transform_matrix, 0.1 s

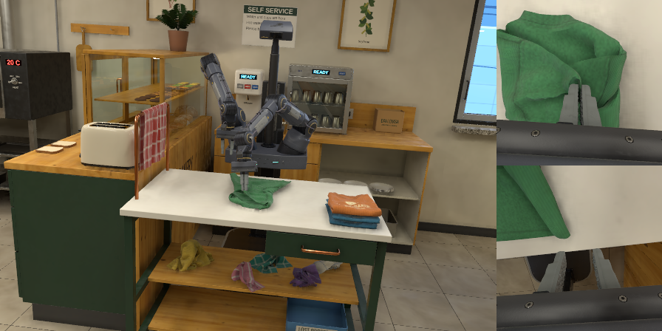R 340 -187 912, 0 0 -100, -2 -100 0, 34. L 658 -47 830, 33 11 -94, -14 -98 -17, 3. Base. Camera 2509 166 1452, -96 -11 -27, -13 99 6
right matrix: 1.000 -0.018 -0.002 0.340 -0.018 -1.000 0.003 -0.187 -0.002 -0.003 -1.000 0.912; gripper: 0.034
left matrix: 0.935 -0.141 0.325 0.658 -0.186 -0.976 0.113 -0.047 0.301 -0.166 -0.939 0.830; gripper: 0.003
base: 0.000 0.000 0.000

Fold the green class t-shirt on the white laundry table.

right matrix: 1.000 -0.018 -0.002 0.340 -0.018 -1.000 0.002 -0.187 -0.002 -0.001 -1.000 0.912
left matrix: 0.935 -0.142 0.325 0.657 -0.188 -0.976 0.114 -0.050 0.301 -0.168 -0.939 0.823; gripper: 0.000
